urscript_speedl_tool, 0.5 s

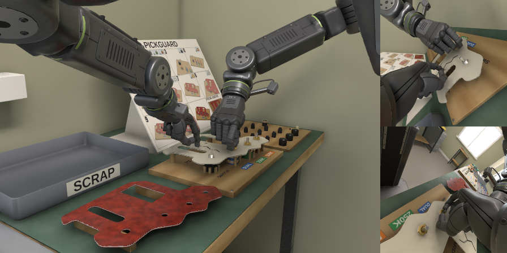R 93 243 697, -2 100 -4, -36 -5 -93, 2, tips 15 30 90, 15 51 91, 6 36 57, -8 34 51, -17 34 46. L -23 239 681, -7 99 14, -57 7 -82, 0, tips 28 -66 80, 24 -93 102, 5 -33 54, -8 -32 50, -19 -32 46. Base. Camera 273, 0 26 96, 100 -1 0

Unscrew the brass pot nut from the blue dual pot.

speedl(in_tool([0.000, 0.002, 0.002, -0.01, 0.03, -0.43]), a=5) # right
rq_move(239) # right
set_thumb([-0.002, -0.021, 0.008]) # right
set_index([-0.003, 0.018, 0.005]) # right
set_middle([0.000, 0.000, 0.003]) # right
set_ring([0.000, 0.000, 0.000]) # right
set_little([-0.001, 0.000, 0.003]) # right
speedl(in_tool([-0.001, 0.001, 0.001, 0.00, 0.00, 0.00]), a=5) # left
rq_move(254) # left
set_thumb([0.000, 0.000, 0.000]) # left
set_index([0.000, 0.000, 0.000]) # left
set_middle([0.000, 0.000, 0.000]) # left
set_ring([0.000, 0.000, 0.000]) # left
set_little([0.000, 0.000, 0.000]) # left
set_base([0.000, 0.000, 0.000])
